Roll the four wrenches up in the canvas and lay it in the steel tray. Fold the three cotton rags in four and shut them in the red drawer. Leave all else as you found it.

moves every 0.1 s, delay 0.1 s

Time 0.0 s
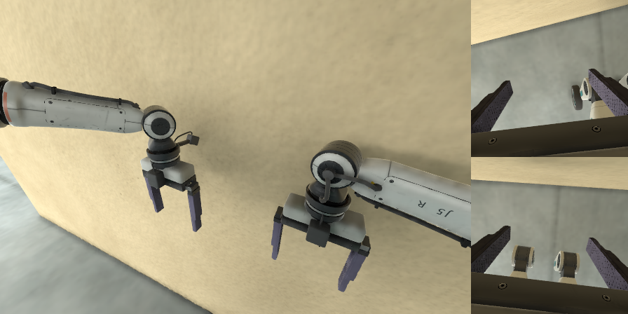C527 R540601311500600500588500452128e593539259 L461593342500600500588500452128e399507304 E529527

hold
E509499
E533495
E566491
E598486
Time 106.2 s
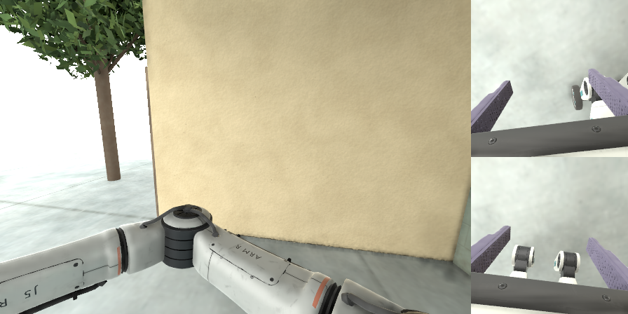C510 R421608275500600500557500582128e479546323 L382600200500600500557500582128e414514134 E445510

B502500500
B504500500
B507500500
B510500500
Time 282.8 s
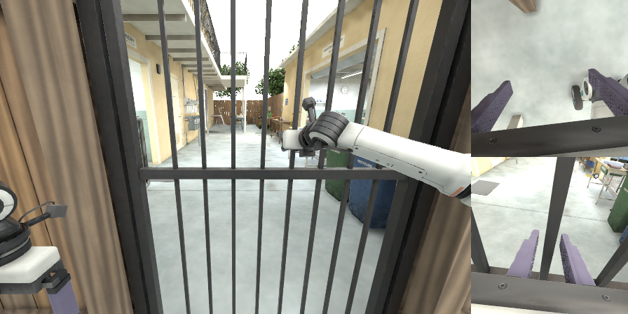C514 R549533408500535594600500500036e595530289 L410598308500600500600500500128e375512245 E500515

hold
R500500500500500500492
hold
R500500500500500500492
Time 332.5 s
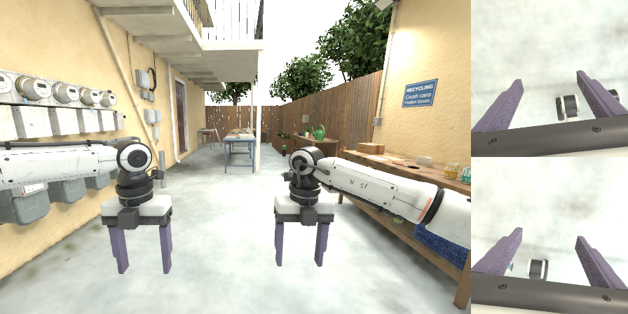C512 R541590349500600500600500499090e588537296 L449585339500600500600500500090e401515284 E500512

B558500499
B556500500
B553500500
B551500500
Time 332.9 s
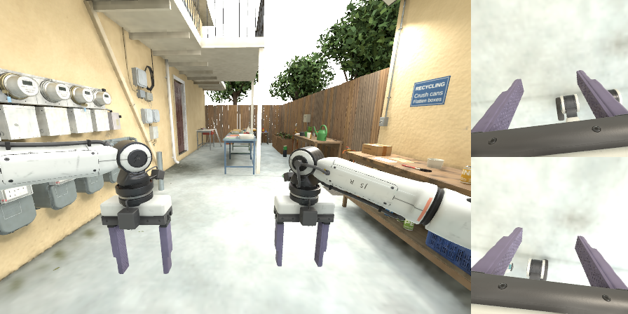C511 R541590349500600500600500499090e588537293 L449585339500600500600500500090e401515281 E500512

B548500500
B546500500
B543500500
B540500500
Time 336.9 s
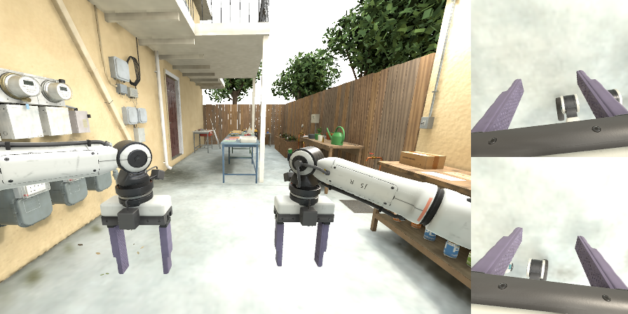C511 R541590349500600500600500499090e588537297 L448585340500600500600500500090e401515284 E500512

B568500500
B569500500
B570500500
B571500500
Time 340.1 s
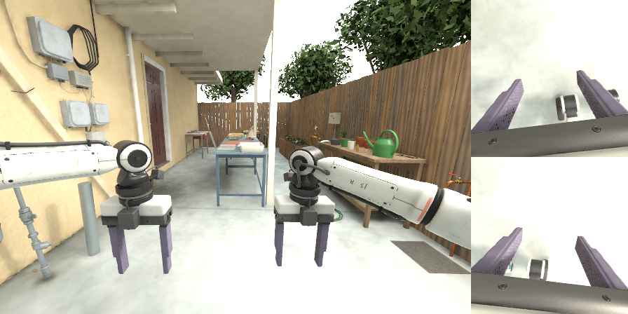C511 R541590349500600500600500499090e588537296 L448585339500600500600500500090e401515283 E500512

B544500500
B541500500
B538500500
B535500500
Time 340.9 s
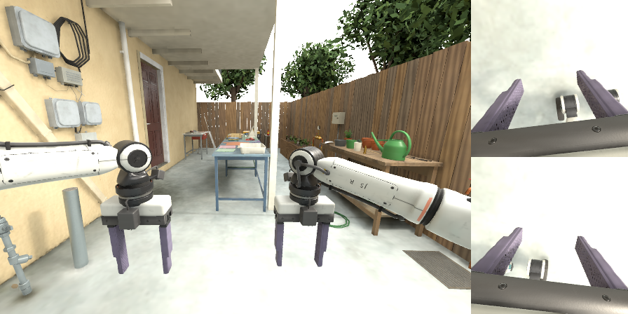C511 R541590349500600500600500499090e588537294 L448585339500600500600500500090e401515282 E500512

B519500500
B516500500
B513500500
B510500500
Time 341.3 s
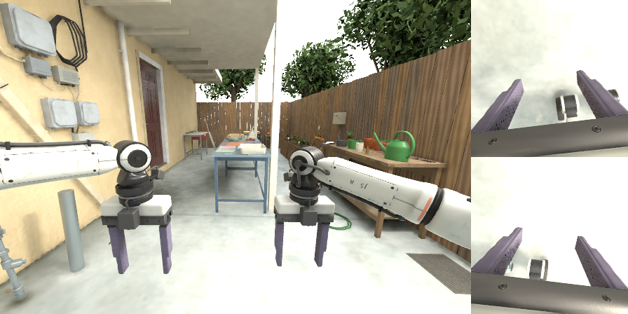C512 R541590349500600500600500499090e588537293 L448585339500600500600500500090e401515281 E500512

B506500500
hold
hold
hold
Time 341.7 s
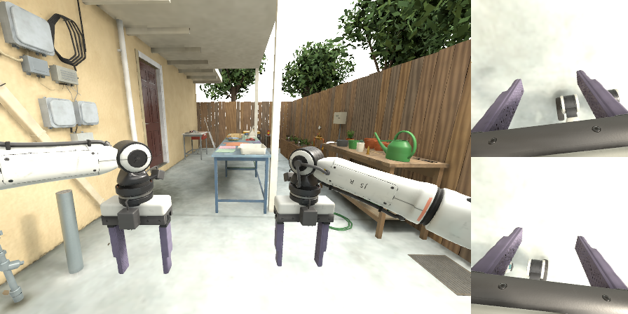C512 R541590349500600500600500499090e588537293 L448585339500600500600500500090e401515281 E500512

R500498500 L500498500
R500492500e500492500 L500492500e500492500
R500485500e500484500 L500485500e500484500
R500479500e500480500 L500479500e500480500
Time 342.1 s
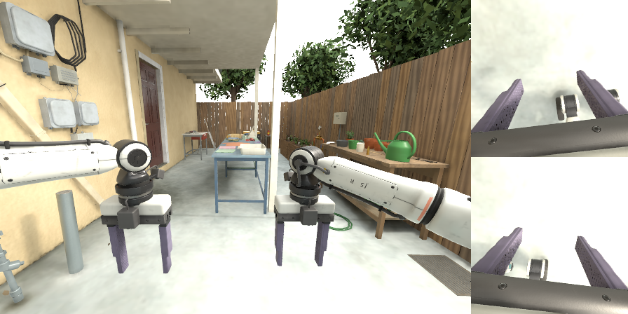C511 R541589349500600500600500499090e588535293 L448584339500600500600500500090e401514281 E500512

R500476500e499478500 L500476500e501479500
R500476500e499478500 L500476500e501478500
R500478500e500479500 L500478500e500479500
R500479500e500479500 L500479500e500479500
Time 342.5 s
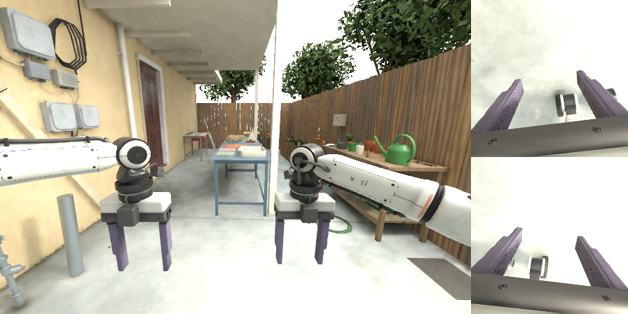C511 R541588349500600500600500499090e588535293 L448583340500600500600500500090e402514281 E500512

R500479500e500479500 L500479500e500479500
R500479500e500479500 L500479500e500479500
R500480500e500479500 L500480500e500479500
R500481500e500480500 L500481500e500480500
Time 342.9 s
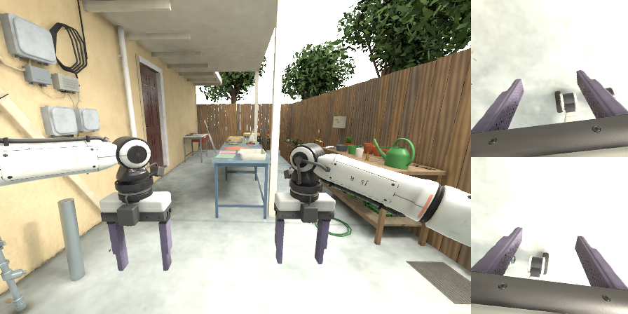C511 R541588349500600500600500499090e588535293 L448583340500600500600500500090e402514281 E500512

R500480500e500480500 L500480500e500480500
R500480500e500480500 L500480500e500480500
R500480500e500480500 L500480500e500480500
R500481500e500481500 L500481500e500480500
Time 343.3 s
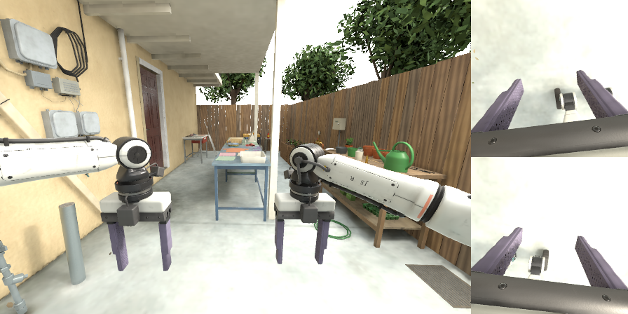C511 R541588349500600500600500499090e588535293 L448583340500600500600500500090e402514281 E500512

R500483500e500482500 L500483500e499481500
R500488500e501484500 L500488499e499484501
R500495500 L500495500e499491501
R500499500
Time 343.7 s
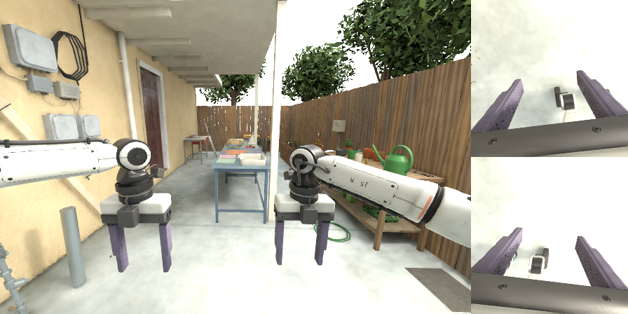C511 R541590349500600500600500499090e588536293 L448585339500600500600500500090e401515281 E500512

hold
L500499500
hold
hold
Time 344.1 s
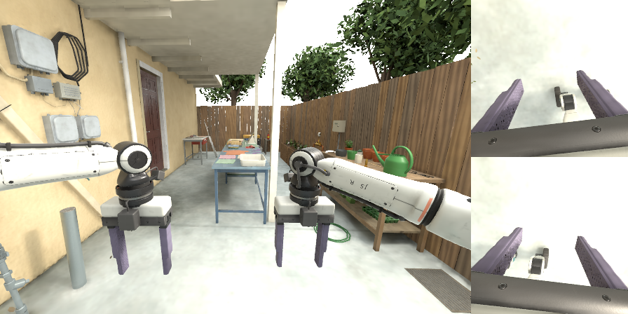C511 R541590349500600500600500499090e588537293 L448585340500600500600500500090e401516281 E500512

B504500503
B510500508
B519500514
B527501521
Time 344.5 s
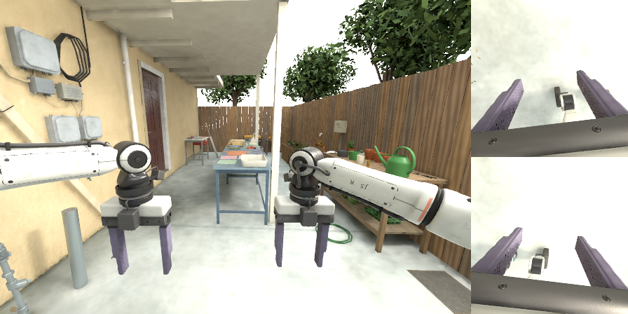C511 R541590350500600500600500499090e588537295 L448585340500600501600500500090e401516282 E500512

R499501501 B535501527
B542501533
L499500500 B549501538
B555502543
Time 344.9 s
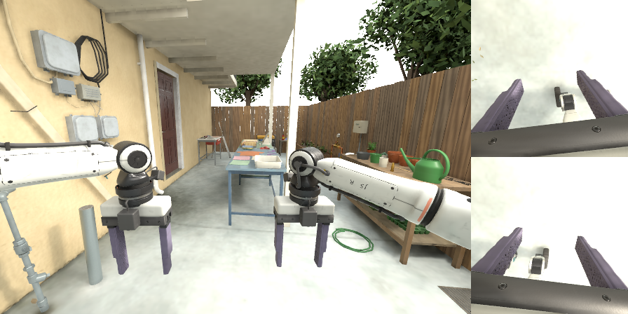C511 R541590349500600500600500499090e587537298 L448585340500600501600500500090e400516282 E500512

L499501501 B560503546
R499500501 B563503550
R499500501 B566503552
B568503554
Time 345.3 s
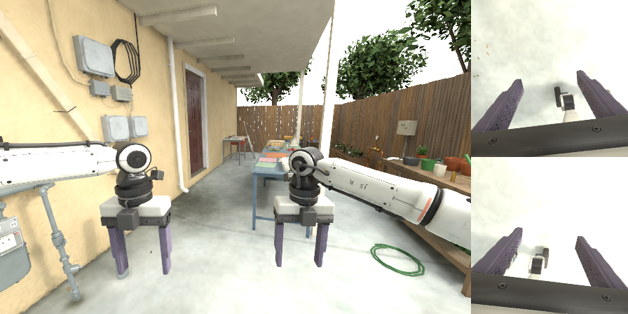C511 R541590349500600500600500499090e588537293 L448585339500600500600500500090e401516281 E500512

B570504554
L499500500 B570504555
B569504554
B566503552
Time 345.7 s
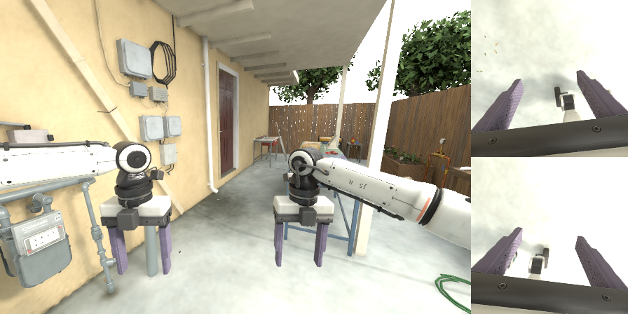C512 R541590349500600500600500499090e586537298 L448585339500600500600500500090e399516282 E500512

B563503549
B559502547
B555502543
B549502538
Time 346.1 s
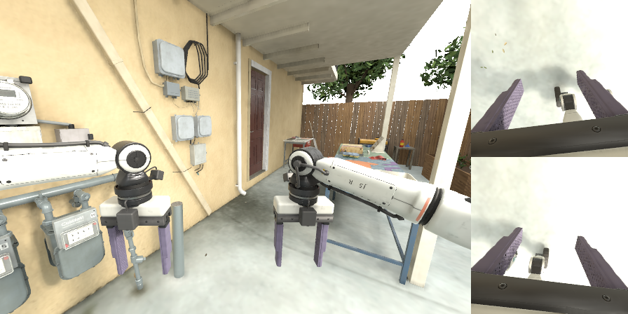C512 R541590349500600500600500499090e587537297 L448585339500600500600500500090e400516282 E500512

B542502533
B535501528
L501499499 B527500522
R501499499 B519500515
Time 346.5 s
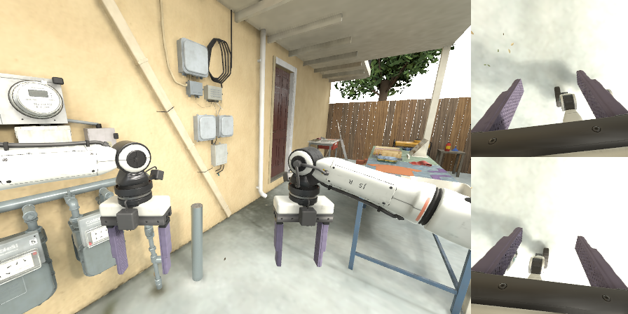C512 R541590349500600500600500499090e587537295 L448585339500600500600500500090e401516281 E500512

R502499499 B511500508
L501499499
B504500500
R500500499 B509500500
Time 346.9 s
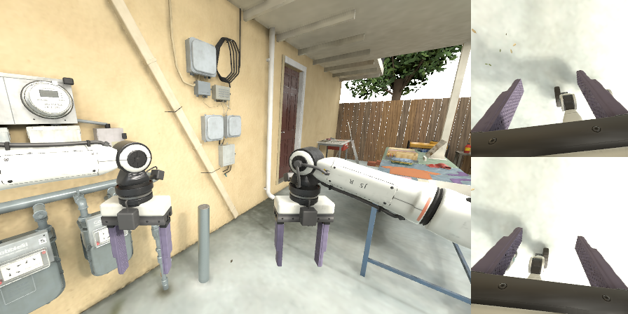C512 R541590349500600500600500499090e588536293 L448585339500600500600500500090e401515280 E500512

B516500500
B522500500
B528500500
B533500500
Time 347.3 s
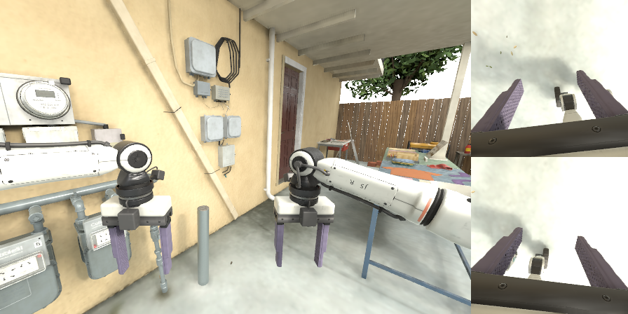C511 R541590349500600500600500499090e588537293 L449585340500600500600500500090e401515281 E500512

B538500500
B543500500
B547500500
B551500500
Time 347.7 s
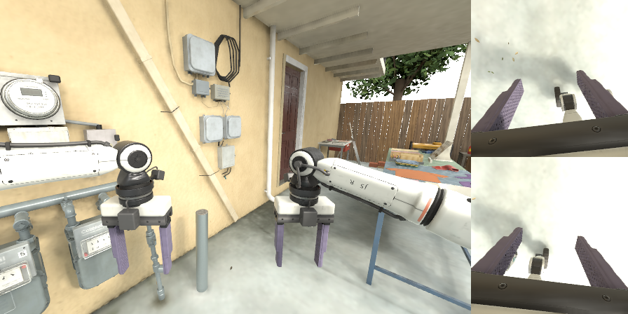C511 R541590349500600500600500499090e588537296 L449585340500600500600500500090e401515284 E500512

B555500499
B559500499
B562500500
B565500500
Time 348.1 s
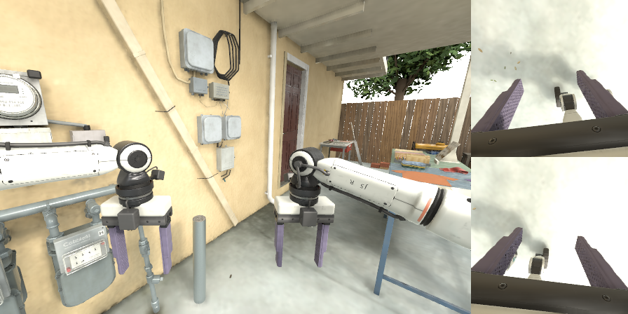C511 R541590349500600500600500499090e588537293 L449585340500600500600500500090e401515281 E500512

B568500500
B570500500
B571500500
B572500499
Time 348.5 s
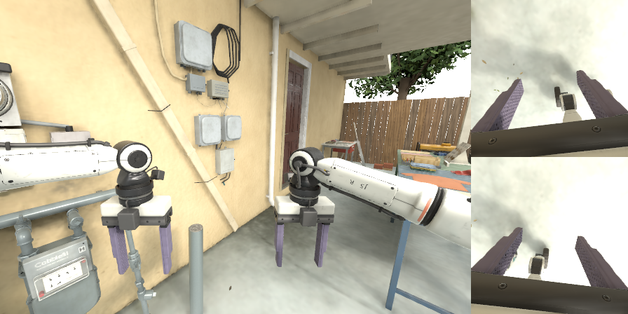C511 R541590349500600500600500499090e588537293 L449585339500600500600500500090e401515281 E500512

B573500499
B573500500
B573500500
B572500500
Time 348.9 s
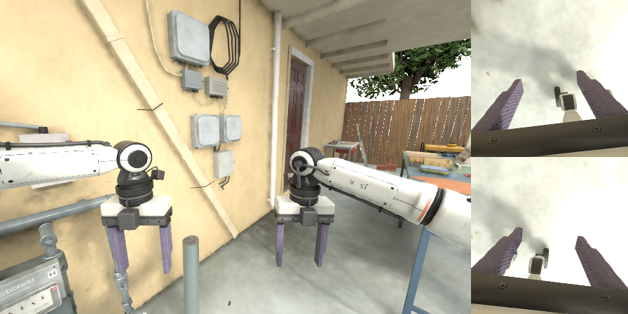C511 R541590349500600500600500499090e588537297 L449585339500600500600500500090e401515285 E500512

B571500500
B570500500
B568500499
B565500499
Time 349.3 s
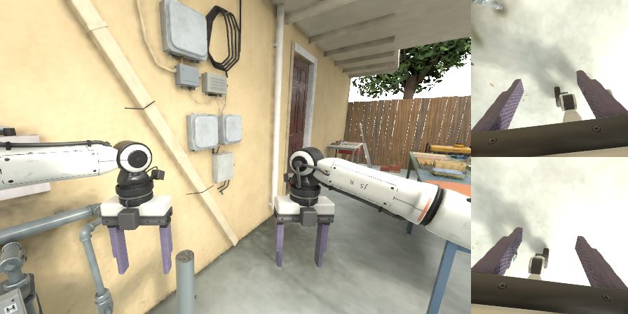C511 R541590349500600500600500499090e588537293 L449585339500600500600500500090e401515281 E500512

B562500500
B558500500
B555500500
B551500500
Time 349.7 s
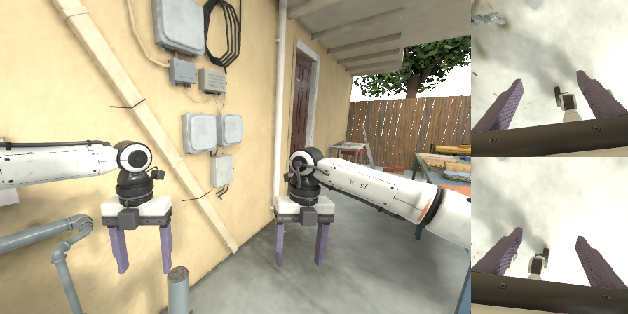C512 R541590349500600500600500499090e588537293 L449585339500600500600500500090e401515281 E500512

B547500500
B542500500
B537500500
B532500500
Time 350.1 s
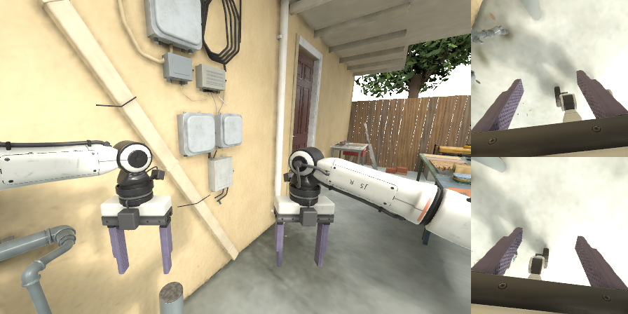C512 R541590349500600500600500499090e588537295 L449585339500600500600500500090e401515282 E500512

B527500500
B521500500
B515500500
B510500500
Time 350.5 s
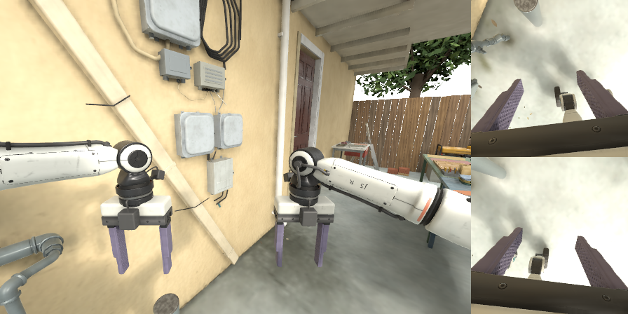C512 R541590349500600500600500499090e588537293 L449585339500600500600500500090e401515281 E500512

hold
B503500499
B506500497
B512500494
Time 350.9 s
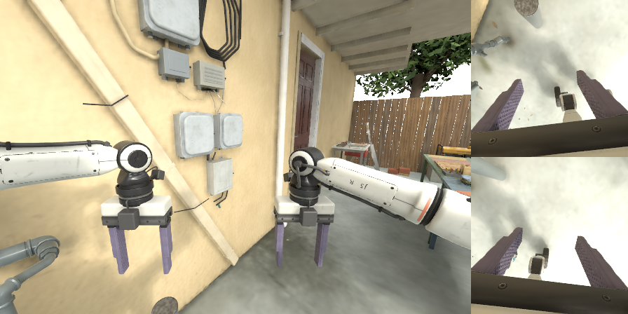C511 R541590349500600500600500499090e588537294 L449585340500600500600500500090e401516282 E500512

B518500492
B524500490
B528499488
B533499486
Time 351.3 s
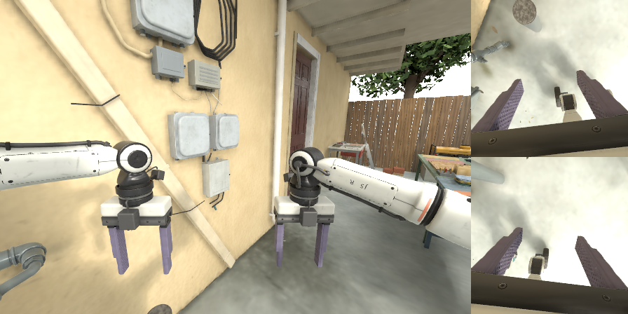C511 R541590349500600500600500499090e589537294 L449585340500600500600500500090e402515283 E500512

B538499484
B542500482
B546499480
R501500500 B550499478
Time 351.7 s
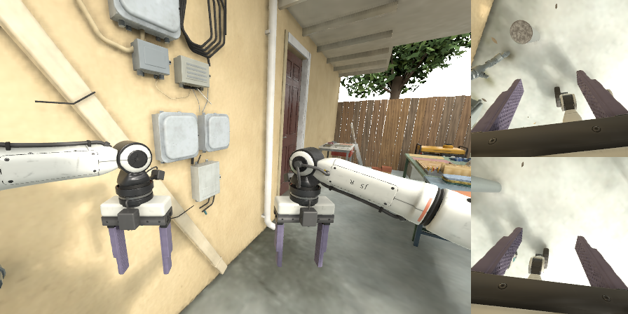C511 R541590349500600500600500499090e589537295 L449585339500600500600500500090e402515284 E500512

B554499476
B557499475
B560498474
B563498472
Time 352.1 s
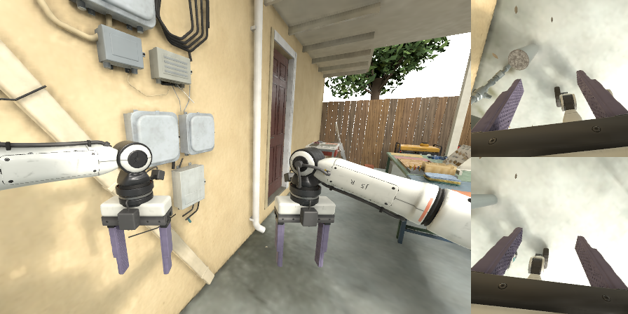C511 R541590349500600500600500499090e590537295 L449585339500600500600500500090e402515285 E500512

B566498471
B568498470
B570498470
B572498469
